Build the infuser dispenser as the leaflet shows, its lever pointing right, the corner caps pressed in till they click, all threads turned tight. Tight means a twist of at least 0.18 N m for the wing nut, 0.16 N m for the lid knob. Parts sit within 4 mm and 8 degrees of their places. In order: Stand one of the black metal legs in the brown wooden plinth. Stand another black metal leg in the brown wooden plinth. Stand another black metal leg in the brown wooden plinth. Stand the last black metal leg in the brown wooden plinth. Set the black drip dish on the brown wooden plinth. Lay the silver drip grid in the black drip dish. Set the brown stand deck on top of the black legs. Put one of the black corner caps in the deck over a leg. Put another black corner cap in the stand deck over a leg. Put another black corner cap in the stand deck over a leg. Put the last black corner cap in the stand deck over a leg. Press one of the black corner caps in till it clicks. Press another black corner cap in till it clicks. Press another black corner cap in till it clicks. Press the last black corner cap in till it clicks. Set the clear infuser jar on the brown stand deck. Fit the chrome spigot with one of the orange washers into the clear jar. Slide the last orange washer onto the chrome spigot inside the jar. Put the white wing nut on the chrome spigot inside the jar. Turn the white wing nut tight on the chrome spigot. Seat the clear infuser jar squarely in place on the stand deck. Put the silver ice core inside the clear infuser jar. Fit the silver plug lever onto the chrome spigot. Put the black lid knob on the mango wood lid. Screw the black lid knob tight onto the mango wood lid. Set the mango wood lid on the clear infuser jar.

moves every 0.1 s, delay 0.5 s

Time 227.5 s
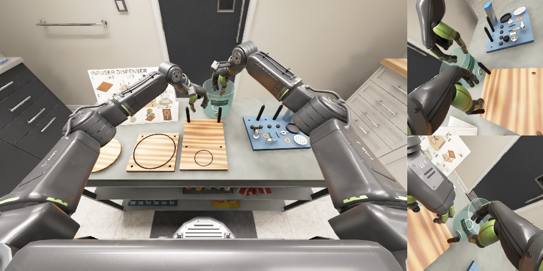C552 R516596396500600500455500589032t515523624i523571625m506570625r490540566l478539559e569560313 L491607381500600500420500440039t515480624i524426625m506427625r490460566l479461560e420569311 E500552

B501467500
B501459500
B501452500
B501446499
B501442500
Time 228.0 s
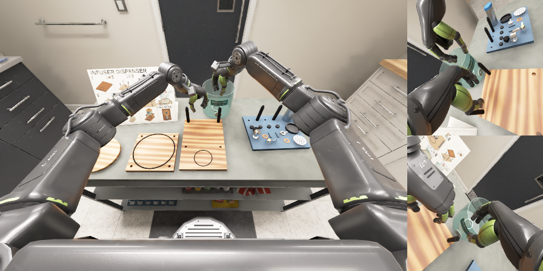C552 R517596396501600500455500589032t515523624i523571625m506570625r490540566l478539559e573560313 L492607381501600500420501440039t515480624i524426625m506427625r490460566l479461560e424569311 E500552

B501439500
R501498498 B501437500
B501437499
B501438499
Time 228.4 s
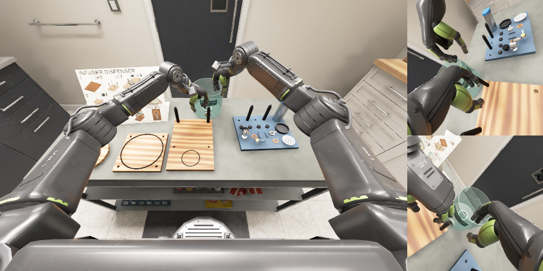C552 R517596397500600500455500589032t515523624i523571625m506570625r490540566l478539559e573560313 L492607381500600500420500440039t515480624i524426625m506427625r490460566l479461560e424569311 E500552

B501442500
B501446500
B500451500
B500458500
